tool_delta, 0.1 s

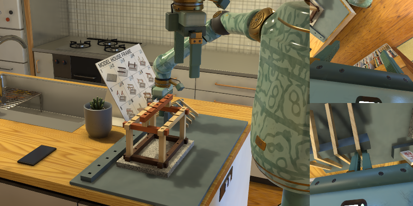R 37 667 1696, -1 100 1, -40 1 -92, 7. L 71 250 924, 0 100 0, 21 0 -98, 110. Base. Camera 732, 0 34 94, 100 -1 0

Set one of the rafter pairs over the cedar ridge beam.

R500500497500500500493 L500500500 B500500500
